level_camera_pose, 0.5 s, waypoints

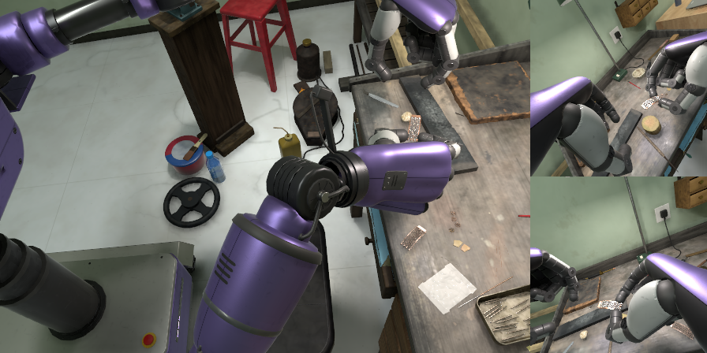R 208 639 523, 26 56 79, 94 3 -33, 4, tips 29 60 195, 31 101 198, 11 79 109, -18 75 98, -39 73 89. L 215 600 656, -3 99 -10, -91 2 42, 36, tips 24 -38 207, 27 -125 208, 11 -76 130, -17 -71 116, -37 -68 104. Camera 808, -12 81 58, 99 15 0
R552660381526556579594503467004t500500500i500500500m500500500r500500500l500500500 L554650414497599490409502542036t500500500i500500500m500500500r500500500l500500500

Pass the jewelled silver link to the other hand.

R552660381526556579594503467000t501506499i501493497m500499501r500501500l501500500 L554651415496599490409500542036t502499500r500499500
